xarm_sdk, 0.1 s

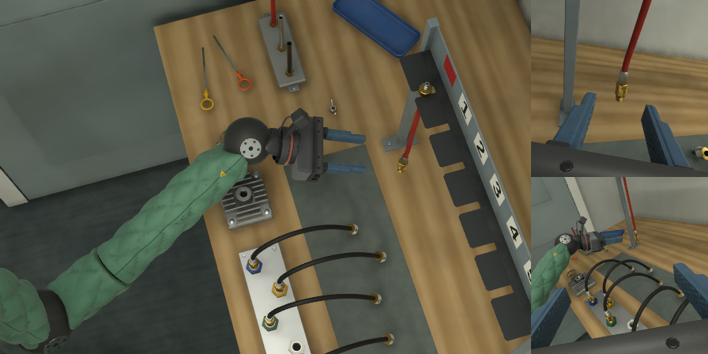R 581 2 1074, 43 87 -22, 89 -45 -3, 110. L 775 446 918, 96 -15 -25, -15 -99 2, 50. Camera 580 -157 2430, 1 36 -93, 99 -12 -3
right.set_servo_cartesian([580.6, 2.5, 1074.1, -171.1, -77.0, 54.5])
right.set_gripper_position(850)
left.set_servo_cartesian([775.4, 445.7, 918.0, 175.6, -75.3, -4.2])
left.set_gripper_position(386)

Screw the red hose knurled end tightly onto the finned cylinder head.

right.set_servo_cartesian([580.6, 2.4, 1074.0, -171.3, -77.0, 54.7])
left.set_servo_cartesian([800.0, 436.2, 904.3, 179.4, -75.0, -8.3])
